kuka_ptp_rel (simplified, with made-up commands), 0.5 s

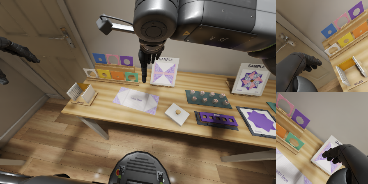R joints 119 15 -79 107 -102 100 -91, 436 24 265, 0 0 -100, 100 0 0, 96, tips 15 -12 123, 21 106 124, 4 106 125, -13 107 122, -28 104 102. L joints -1 85 58 115 92 -103 21, 343 449 302, 0 0 -100, -100 0 0, 96, tips 15 12 123, 21 -106 124, 4 -106 125, -13 -107 122, -28 -104 102. Torso joints 211. Base. Camera 134 13 492, 63 9 -77, 13 -99 -1

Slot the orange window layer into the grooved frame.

R: PTP_REL {A1 -0.01, A2 0.06, A3 0.01, A4 0.04, A5 0.00, A6 -0.01, A7 -0.01}
L: PTP_REL {A1 0.07, A2 0.15, A3 0.04, A4 0.01, A5 0.13, A6 -0.07, A7 0.13}
L: GRIP(72.5)
L: SET_index({index_x -6.1, index_y 0.0, index_z -0.1})
L: SET_middle({middle_x 2.0, middle_y 62.3, middle_z -43.4})
L: SET_ring({ring_x 2.0, ring_y 68.5, ring_z -41.4})
L: SET_little({little_x 7.2, little_y 62.5, little_z -13.1})
